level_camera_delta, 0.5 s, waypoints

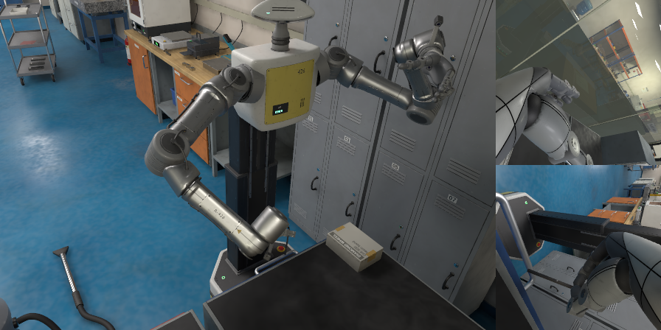R 137 839 896, 69 63 36, -60 23 77, 0, tips 18 44 122, 20 58 124, 7 48 68, -11 47 60. L 451 346 948, -79 4 -61, -59 -32 74, 104, tips 9 10 133, 25 -112 135, 7 -113 135, -11 -113 131. Camera 1042, 0 55 84, 100 -1 0

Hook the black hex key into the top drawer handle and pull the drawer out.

R491541490499500500501t500506498i501495498m500500500r500499501 L500500500
